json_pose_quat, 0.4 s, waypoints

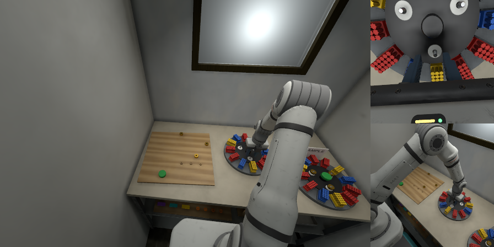R 567 -187 79, 0 -1 -100, 0 -100 1, 37. Base. Camera 6 158 807, 73 8 -67, 10 -99 0
{"arm": {"position": [0.567, -0.187, 0.079], "rotation": [0.003, 1.000, 0.001, 0.001], "gripper": 0.037}, "base": [0.000, 0.000, 0.000]}

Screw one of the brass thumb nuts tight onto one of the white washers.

{"arm": {"position": [0.616, -0.058, 0.094], "rotation": [0.002, 0.995, 0.096, 0.000]}}
